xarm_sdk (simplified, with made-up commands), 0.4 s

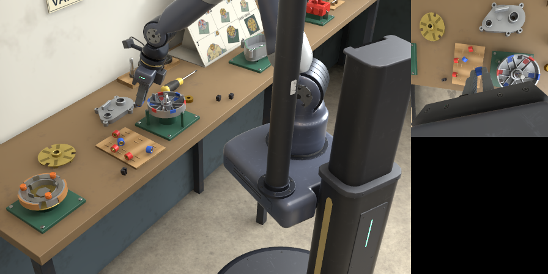R 395 299 138, 22 23 -95, 71 -70 -1, 14. Base. Camera -786 745 894, 71 -39 -58, -49 -87 -1
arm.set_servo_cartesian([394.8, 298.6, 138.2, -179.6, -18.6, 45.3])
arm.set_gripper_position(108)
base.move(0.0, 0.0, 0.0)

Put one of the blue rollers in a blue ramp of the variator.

arm.set_servo_cartesian([444.9, 237.7, 136.8, -179.8, -18.6, 52.3])
arm.set_gripper_position(0)
